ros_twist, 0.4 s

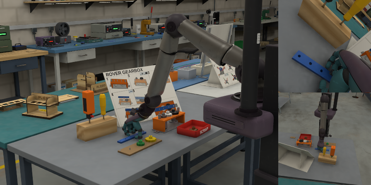R 578 192 876, 0 0 -100, 97 24 0, 19, tips 16 23 106, 17 70 107, 6 43 74, -10 40 66, -21 39 59. Base. Camera -861 1145 1523, 80 -55 -24, -57 -82 -2

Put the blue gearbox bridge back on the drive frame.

twist: {linear: {x: 0.000, y: 0.000, z: 0.000}, angular: {x: 0.00, y: 0.00, z: 0.00}}
gripper: {position: 0.011}
thumb: {thumb_x: 0.002, thumb_y: 0.004, thumb_z: 0.000}
index: {index_x: 0.003, index_y: -0.009, index_z: -0.001}
middle: {middle_x: 0.000, middle_y: 0.000, middle_z: 0.000}
ring: {ring_x: 0.000, ring_y: 0.000, ring_z: 0.000}
little: {little_x: 0.000, little_y: 0.000, little_z: 0.000}
cmd_vel: {linear: {x: 0.000, y: 0.000}, angular: {z: 0.000}}
